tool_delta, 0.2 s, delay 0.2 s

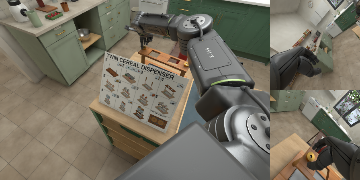R 58 436 693, 0 100 -1, 44 1 90, 40, tips 12 13 105, 20 65 105, 5 66 105, -8 34 56, -18 33 50. L -556 182 184, -10 93 36, 1 36 -93, 16, tips 13 -25 105, 20 -53 105, 5 -54 106, -8 -34 55, -18 -33 50. Base. Head -33 52. Camera 636, 0 79 61, 100 0 0

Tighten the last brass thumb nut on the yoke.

R498500499500500402499t500500500m500500500r500500500l500500500 L501500499500500500501t500500500i500500500m500500500r500500500l500500500 B500500500
